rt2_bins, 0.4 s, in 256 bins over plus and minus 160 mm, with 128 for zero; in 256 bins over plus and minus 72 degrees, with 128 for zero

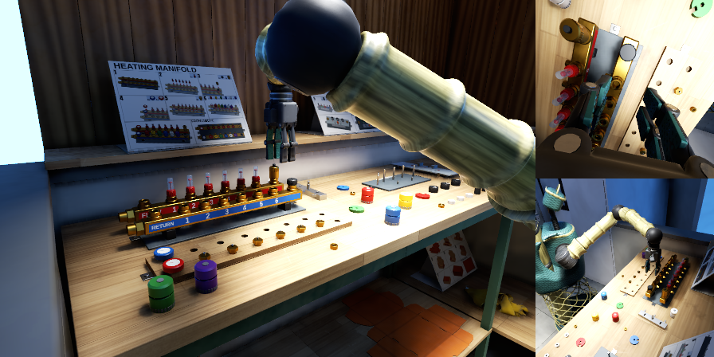R 571 -616 1063, 0 -1 -100, -66 75 0, 49. Base. Camera 555 281 1218, 6 -97 -25, -100 -6 0

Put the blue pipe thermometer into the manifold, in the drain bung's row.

0 154 164 125 129 128 149 143 128 128 128
